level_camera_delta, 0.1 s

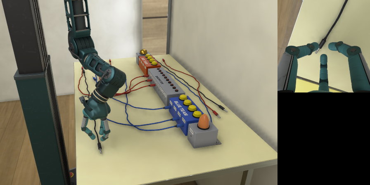R -157 582 798, 0 100 0, 97 0 26, 27, tips 0 -22 153, 19 11 152, -19 11 153. Base. Camera 1417, 0 45 89, 100 1 0

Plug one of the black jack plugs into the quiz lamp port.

R502525503500500499500t500499500i500500500m500500500
